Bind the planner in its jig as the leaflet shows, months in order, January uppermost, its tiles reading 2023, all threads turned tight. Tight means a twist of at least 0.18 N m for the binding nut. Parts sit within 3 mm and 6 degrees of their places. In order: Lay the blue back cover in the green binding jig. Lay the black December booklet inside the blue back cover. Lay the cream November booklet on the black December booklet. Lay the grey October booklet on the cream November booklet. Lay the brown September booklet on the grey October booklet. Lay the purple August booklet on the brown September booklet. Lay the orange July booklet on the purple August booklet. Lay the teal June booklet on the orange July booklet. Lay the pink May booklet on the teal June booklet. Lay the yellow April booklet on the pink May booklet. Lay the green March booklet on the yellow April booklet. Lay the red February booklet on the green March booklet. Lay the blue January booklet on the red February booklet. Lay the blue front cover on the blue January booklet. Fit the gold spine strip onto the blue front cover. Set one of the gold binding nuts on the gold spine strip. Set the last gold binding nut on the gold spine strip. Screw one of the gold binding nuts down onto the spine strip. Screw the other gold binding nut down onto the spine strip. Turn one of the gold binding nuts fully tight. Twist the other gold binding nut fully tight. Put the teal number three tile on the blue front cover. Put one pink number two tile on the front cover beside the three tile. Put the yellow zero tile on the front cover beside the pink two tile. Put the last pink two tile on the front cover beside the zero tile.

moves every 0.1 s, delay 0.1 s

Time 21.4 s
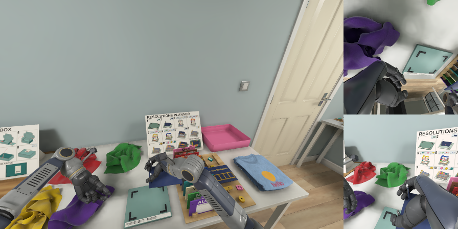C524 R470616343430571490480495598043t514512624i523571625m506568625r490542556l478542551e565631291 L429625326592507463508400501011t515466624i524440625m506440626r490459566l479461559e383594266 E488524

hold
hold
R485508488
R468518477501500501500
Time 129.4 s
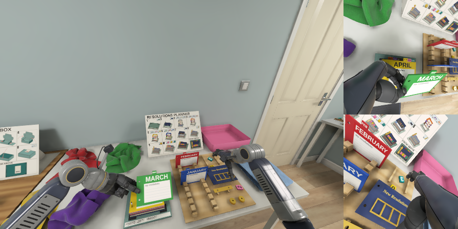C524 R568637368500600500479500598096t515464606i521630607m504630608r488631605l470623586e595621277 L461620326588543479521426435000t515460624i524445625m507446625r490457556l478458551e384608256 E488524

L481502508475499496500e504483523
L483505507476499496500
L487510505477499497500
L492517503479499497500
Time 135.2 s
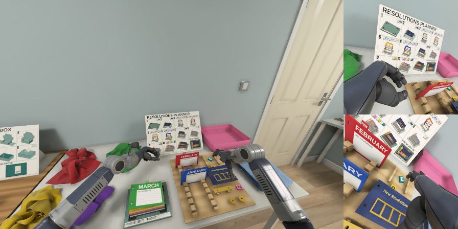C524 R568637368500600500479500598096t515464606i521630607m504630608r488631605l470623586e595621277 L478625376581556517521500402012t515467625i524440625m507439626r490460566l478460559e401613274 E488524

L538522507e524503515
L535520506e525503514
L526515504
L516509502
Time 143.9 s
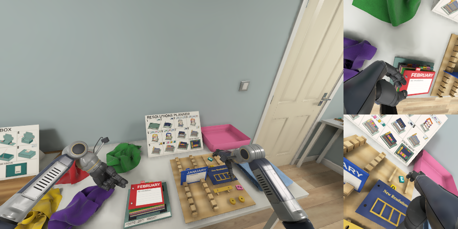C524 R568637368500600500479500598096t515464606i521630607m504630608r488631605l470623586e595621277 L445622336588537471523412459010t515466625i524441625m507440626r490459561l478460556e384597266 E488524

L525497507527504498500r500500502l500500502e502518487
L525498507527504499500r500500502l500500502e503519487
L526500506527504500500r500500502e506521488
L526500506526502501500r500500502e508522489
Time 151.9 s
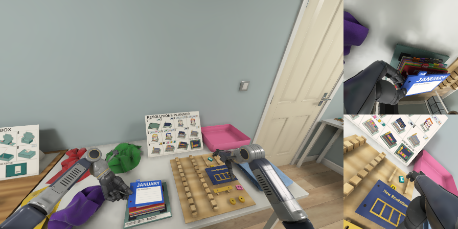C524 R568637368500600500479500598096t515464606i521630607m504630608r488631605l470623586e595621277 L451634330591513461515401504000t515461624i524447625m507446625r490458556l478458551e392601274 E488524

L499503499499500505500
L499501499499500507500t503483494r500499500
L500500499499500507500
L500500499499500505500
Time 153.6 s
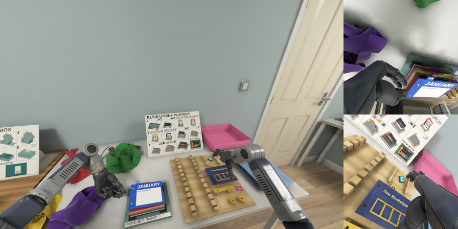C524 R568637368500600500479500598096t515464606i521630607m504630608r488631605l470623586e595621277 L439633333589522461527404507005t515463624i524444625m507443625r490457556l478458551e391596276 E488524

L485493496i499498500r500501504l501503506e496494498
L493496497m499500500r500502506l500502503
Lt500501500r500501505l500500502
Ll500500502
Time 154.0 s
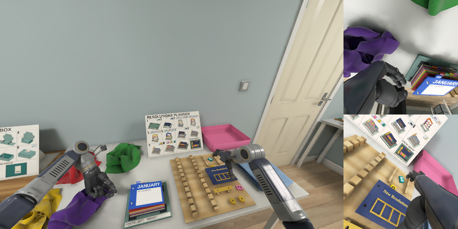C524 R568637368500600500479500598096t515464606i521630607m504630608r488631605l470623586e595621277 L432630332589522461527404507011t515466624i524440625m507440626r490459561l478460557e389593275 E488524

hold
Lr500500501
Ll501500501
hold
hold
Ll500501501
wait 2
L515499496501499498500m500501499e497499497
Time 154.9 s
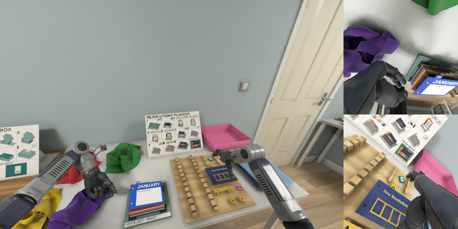C524 R568637368500600500479500598096t515464606i521630607m504630608r488631605l470623586e595621277 L432630331589522461527404507012t515466624i523440625m506440626r490460566l478461560e389593275 E488524

L529498493502499495500t500495499i500502500m500503499r500500499l501500499e496503494
L533498493502499495500t500497500i500503500m500504500r500500501l501500500e500508496
L531499496502499496500t500497499i500501499m500501499r501500500e504510500
L526501500t501492497i499504498m500504498r500500498l500499498e506506504
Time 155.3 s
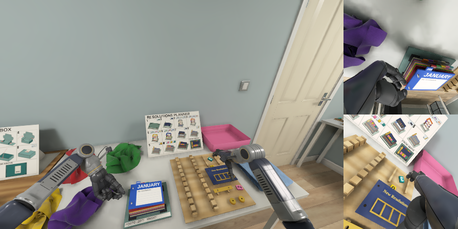C524 R568637368500600500479500598096t515464606i521630607m504630608r488631605l470623586e595621277 L444630330591518462521402505006t515463624i524442625m506443625r490460566l479461559e388594273 E488524

L520503502t500499500i500501500m500501500r500499500l500499500
L512506501t500495499i500503500m500503500r500500499l500500499
L504509500t501492497i499505499m500505498r500500497l500500498
L501510499t501488495i499505498m500506497r500500497l501500497
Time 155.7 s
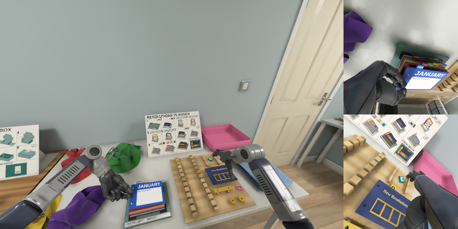C524 R568637368500600500479500598096t515464606i521630607m504630608r488631605l470623586e595621277 L451632330591517463520402504000t515458622i522449623m506446624r490460564l479461558e390597274 E488524

L501509499t501490496i500502499r500500497
L501506499t501498500i501497501m500499501r500500497l501499498
L499501499t501503501i502493503m500497502l500500498
L494495498r500500497l500500498
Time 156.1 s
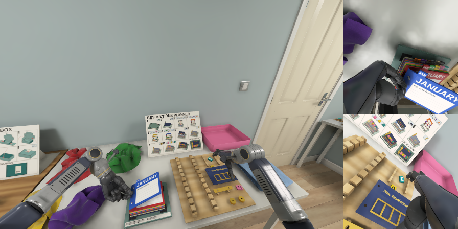C524 R568637368500600500479500598096t515464606i521630607m504630608r488631605l470623586e595621277 L451634331591517463520402504000t514459623i522452622m506448623r490460561l479460555e390598274 E488524

L486490496t500504502i502491504m500496502r500500506l500501505
L477488494t500503501r499499505
L471490492t500502501i500498500
L474493493i500501499r500500502e491492492
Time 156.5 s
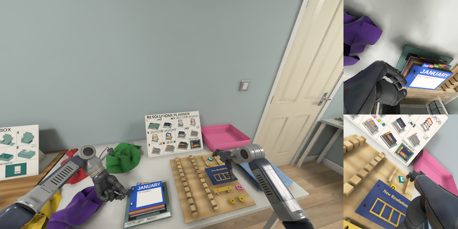C524 R568637368500600500479500598096t515464606i521630607m504630608r488631605l470623586e595621277 L443630329591517463520402504005t515463624i524442626m506444625r490460565l479461559e388597272 E488524

L481495495
L490497497i500501500
hold
hold
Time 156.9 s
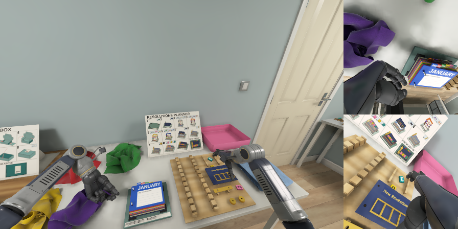C524 R568637368500600500479500598096t515464606i521630607m504630608r488631605l470623586e595621277 L436628327591517463520402504005t515463624i524443626m506443625r490460566l479461560e385594269 E488524

R501505499t500503504i500496504m500496504r500495504l501495505 L498495500507507501500t500504500i500496500m500495500
R501510499t500511509i500488510m500488510r500487510l502488511 L495491501514515501500t500513500i500487500m500487500
R502511500t500512510m500488510r500487510l501488511 L494489501516517502500t500514500i500486500m500486500
R502511500t500511507i500487509m500487509r500488509l500495505 L494489501516517502500i500489500
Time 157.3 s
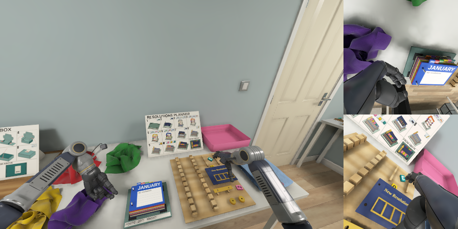C524 R569640368500600500479500598096t515470612i521623613m504623615r488623611l472613596e595622276 L435626327585524453521403488019t515470624i524436626m506436625r490460566l479461560e385592270 E488524

R501512499t500507504i500495504m500494504r500495504l500499501e499503496 L494489501516517502500
R501512499t500505502i500495503m500495503r500495503l500501499 L495489500516517502500
R501511499t500504502i500496502m500497502 L495488500516516502500
R500512499t500501501i500498501m500499500 L495489500516516501500e496490498
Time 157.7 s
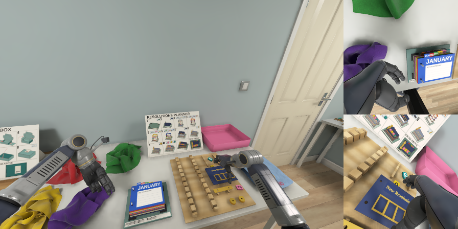C524 R569645368500600500479500598096t515480618i521614619m504614621r488614618l472609599e594624274 L432622328570540440517410460034t515478624i524429626m506429625r490460566l479461560e384588271 E488524

R500510499t500499499i500495503m500497502 L494489500516517501500
R500507499t500499500i500495504m500495503r500495503l499499501 L494490499516517502500
Rt500512505i500489505m500489504r500488503l499494504 L495492499516516502500
Rt500511505i500493503m500489502 L496494499516516502500
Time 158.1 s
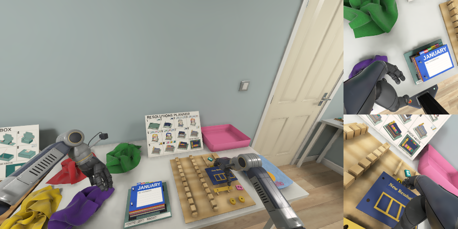C524 R569649368500600500479500598096t515480619i521610622m504610624r488611620l472606601e592626272 L428618328552557437506424436034t515478624i524429626m506429625r490460566l479461560e382584269 E488524

R500500499t500512505m500495501r499497501 L497496499516516502500
Rt500497498i500499500r500499501 L497497498516517502500
Rt500502500r500498501l500499501 L497498498516517501500e494500490
Rt500506501i500497501m500497500r500498501 L497498498516516501500
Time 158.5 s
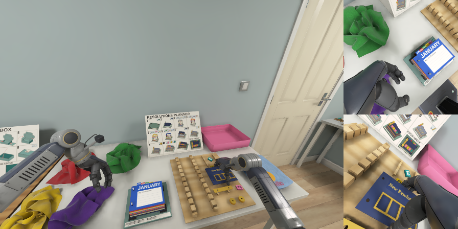C524 R570649368500600500479500598096t515486622i521606624m504604625r488604621l472601604e592626272 L426617328534574442489442420034t515478624i524429626m506429625r490460566l479461560e380585266 E488524

R500500499t500508502r500499500 L497498498516516502500
R500499499i500496502 L497498498516517502500
R500496499m500496501 L497498498516517502500
R500492499i500495502m500495501r500498501l500499500 L497498497516516501500
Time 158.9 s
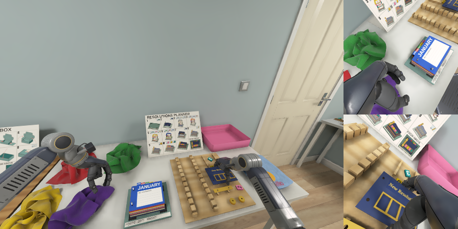C524 R570649368500600500479500598096t516488622i520606624m504604625r488604621l472600605e592626272 L424617328518587455468462413034t515478624i524429626m506429625r490460566l479461560e378586261 E488524

R500486499 L496499497516516501500
R499480499t499506501 L496499497516517502500
R494474498 L496499497516517502500
R487471495 L496499497516516502500e498510486
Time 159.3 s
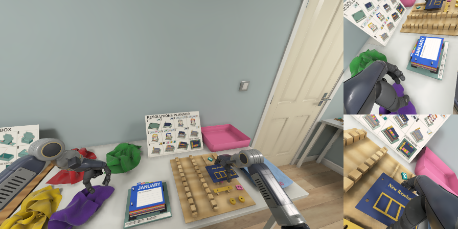C524 R569642368500600500479500598096t516488622i521605624m504603625r487604622l472599605e594624274 L422617328507597475447482417034t515478624i524429626m506429625r490460566l479461560e376591255 E488524

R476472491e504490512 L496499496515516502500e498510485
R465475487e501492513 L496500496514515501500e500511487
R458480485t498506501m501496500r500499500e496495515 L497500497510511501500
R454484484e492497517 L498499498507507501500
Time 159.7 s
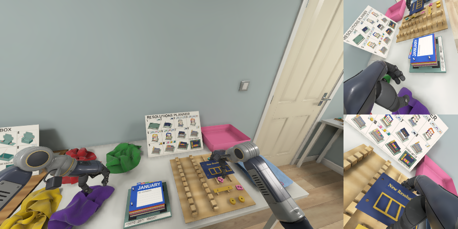C524 R557631364500600500479500598096t516488622i521605624m504603625r487604622l472599605e595620279 L420617328501600496429497429034t515478624i524429626m506429625r490460566l479461560e375596248 E488524

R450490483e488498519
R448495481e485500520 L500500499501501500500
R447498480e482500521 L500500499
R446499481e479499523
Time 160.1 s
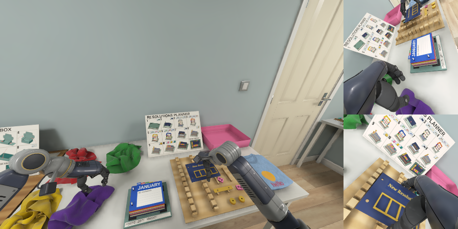C524 R535627356500600500479500598096t515488622i521605624m504604625r487604622l472599605e590619287 L420617328500600501426500433034t515478624i524429626m506429625r490460566l479461560e376597246 E488524

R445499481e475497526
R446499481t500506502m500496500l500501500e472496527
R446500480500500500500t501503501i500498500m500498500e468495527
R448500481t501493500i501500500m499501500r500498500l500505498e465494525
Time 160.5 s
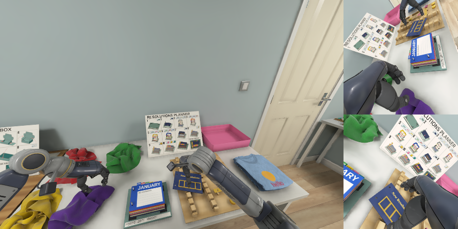C524 R510627348500600500479500598092t514494624i520601626m504600625r488603622l472600605e580618298 L420617328500600500426500433034t515478624i524429626m506429625r490460566l479461560e376597246 E488524

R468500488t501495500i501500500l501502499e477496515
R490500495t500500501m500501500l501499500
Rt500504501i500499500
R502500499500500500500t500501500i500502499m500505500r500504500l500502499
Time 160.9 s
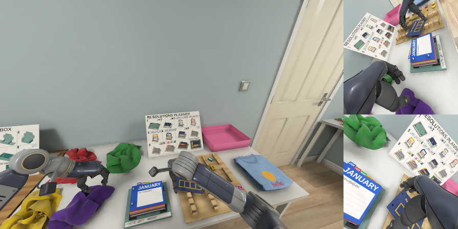C524 R499627344500600500479500598095t515491624i521601626m504600625r488601622l472601604e570617305 L420617328500600500426500433034t515478624i524429626m506429625r490460566l479461560e376597246 E488524

R508503504500506500500t500489495i500512494m500513496r500513496l499511493
R518508510500513500500t500485493i500514493m500514495r500513495l499512492
R524512514500517500500i500511495r500510495
R525512515500519500500t500495497
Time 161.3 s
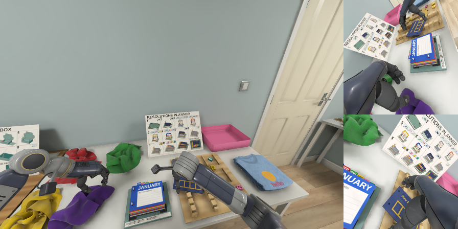C524 R504630347500600500492500600096t515482620i521611620m504613622r487613618l472609599e571618303 L420617328500600500426500433034t515478624i524429626m506429625r490460566l479461560e376597246 E488524

R524511514500518500500
R523510513501517500500e504503495
R518509510501514500500e504501497
R512506506500509500500
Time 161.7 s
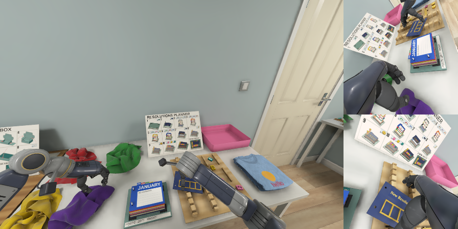C524 R514635353500600500519500598096t515479618i521614619m504615620r487616616l472610598e572620300 L420617328500600500426500433034t515478624i524429626m506429625r490460566l479461560e376597246 E488524

R507503503500505500500
R503500501
hold
hold
hold
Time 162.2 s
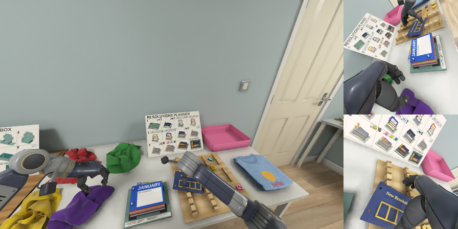C524 R516636355500600500525500597096t515479618i521614619m504615620r487616616l472611598e573621300 L420617328500600500426500433034t515478624i524429626m506429625r490460566l479461560e376597246 E488524

hold
hold
R501500499
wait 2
R501508499
R501517499
R501519499
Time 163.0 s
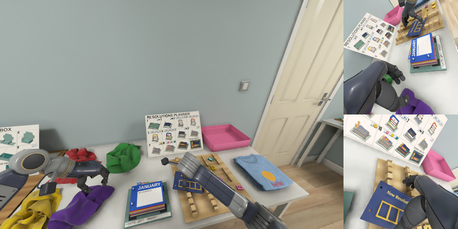C524 R516639355500600500525500597096t515479618i521614619m504615620r487616616l472611598e573622299 L420617328500600500426500433034t515478624i524429626m506429625r490460566l479461560e376597246 E488524

R500516499
R500512500
R501509499t500504503i500495503m500496503r500496503l500492506
R501506499t500511506i500487506m500488505r500488505l500491506
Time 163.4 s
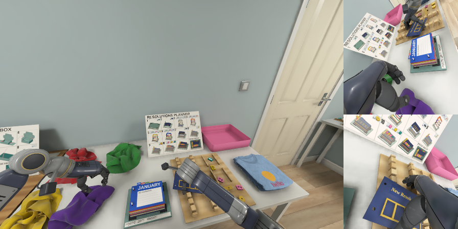C524 R516645355500600500525500597096t515479618i521614619m504615620r487616616l472610598e573625295 L420617328500600500426500433034t515478624i524429626m506429625r490460566l479461560e376597246 E488524

Ri500487505m500488504r500488505l500492505
Rt500512504m500488502r500488503l500496502
Rt500504500i499500500m500502499r500497501l500501500
R500500499t500510502i500500501l500502499
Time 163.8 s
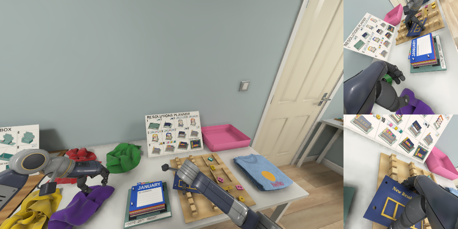C524 R516646355500600500525500597096t515485622i521603624m504603625r487605621l472599605e573626294 L420617328500600500426500433034t515478624i524429626m506429625r490460566l479461560e376597246 E488524

Rt499512503i500498501m500503500r500498501
Rt499510503i500495502m500500501
Rt499508502i500494502
Rm500499500r501497501
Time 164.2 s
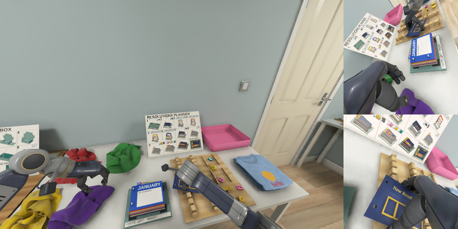C524 R516646355500600500525500597096t515488623i521606624m504607625r487607621l472602604e573626294 L420617328500600500426500433034t515478624i524429626m506429625r490460566l479461560e376597246 E488524

hold
Rt499508502
Rm500499500
R501499499
R501498499
R501495500
R500492500
R500488499
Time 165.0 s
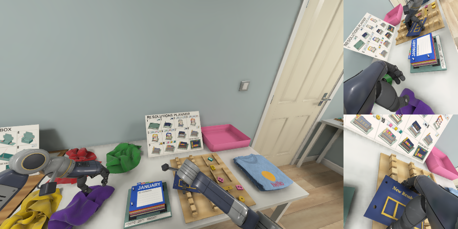C524 R516646355500600500525500597096t515488623i521606624m504606624r488607621l472602604e573626294 L420617328500600500426500433034t515478624i524429626m506429625r490460566l479461560e376597246 E488524

R500486499
R501487499e501492508
R501490499
R501494499
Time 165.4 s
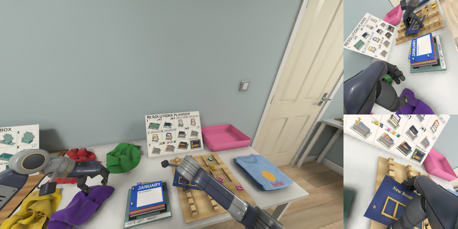C524 R516640355500600500525500597096t515488623i521606624m504606624r488607621l472602604e573623297 L420617328500600500426500433034t515478624i524429626m506429625r490460566l479461560e376597246 E488524

hold
hold
hold
R495489497500498500500
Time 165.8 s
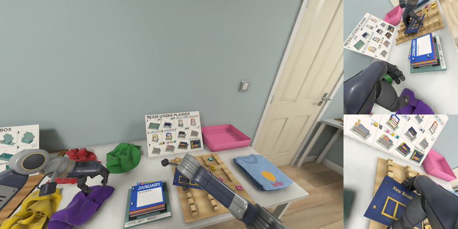C524 R516639355500600500525500597096t515488623i521606624m504606624r488607621l472602604e573622298 L420617328500600500426500433034t515478624i524429626m506429625r490460566l479461560e376597246 E488524

R489478494500496500500
R482476491500494500500
R475480488500492500500
R468485485500491500500e484490516
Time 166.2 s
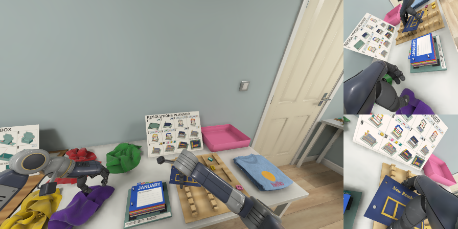C524 R510631352500600500518500598096t515488623i521606624m504606624r488607621l472602604e570619302 L420617328500600500426500433034t515478624i524429626m506429625r490460566l479461560e376597246 E488524

R463490483501490501500e481491514
R460494481501489501500e477494512
R458497480500490500500e474496511
R457499480500491500500e472495510
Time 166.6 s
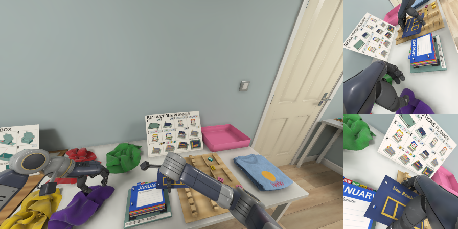C524 R493627345500600501503499600096t515488623i521606624m504606624r488607621l472602604e562616308 L420617328500600500426500433034t515478624i524429626m506429625r490460566l479461560e376597246 E488524

R458500481500491501500
R462502482500492501500
R467504484500493501500
R474506487
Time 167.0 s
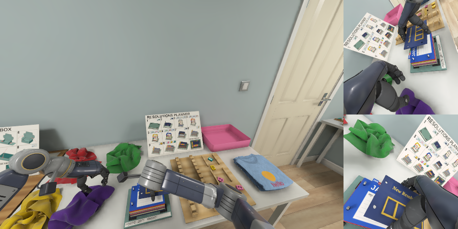C524 R475628336499600501490499600096t515488623i521606624m504606624r488607621l472602604e549614312 L420617328500600500426500433034t515478624i524429626m506429625r490460566l479461560e376597246 E488524

R482508491501498500500
R489507494
R494505496500500501500
R498502498
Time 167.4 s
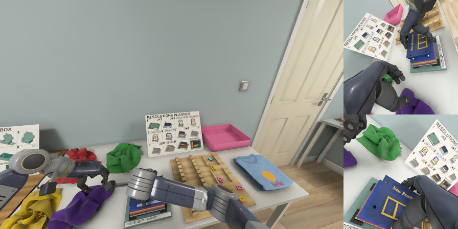C524 R467631333499600501487498599096t515488623i521606624m504606624r488607621l472602604e542614311 L420617328500600500426500433034t515478624i524429626m506429625r490460566l479461560e376597246 E488524

R500500499
Rt498508502m500498501r500498501e501497502
hold
hold
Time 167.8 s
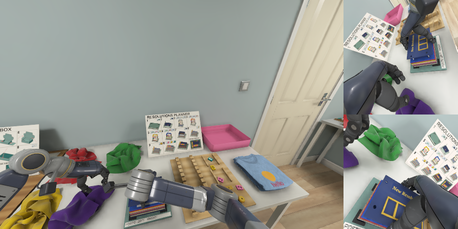C524 R467632333499600501487499599096t514487622i521606624m504606625r487607621l472602604e542614311 L420617328500600500426500433034t515478624i524429626m506429625r490460566l479461560e376597246 E488524

Rr501500500
hold
Rt501508502m500499500r500499500
R502499499t501514504i500489503m500493501l500496502
hold
